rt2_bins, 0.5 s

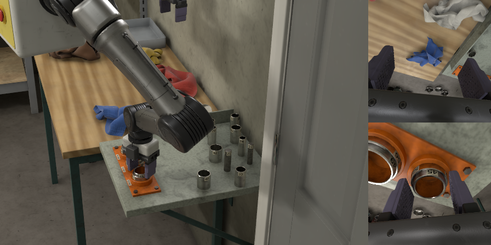R 212 -184 51, 0 0 -100, 39 -92 0, 54. L 562 240 329, 0 0 -100, 0 -100 0, 94. Camera -450 -1513 1057, 45 74 -50, 86 -51 1

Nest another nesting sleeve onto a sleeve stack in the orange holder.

0 175 94 150 128 128 128 109 128 128 128 128 128 128 0
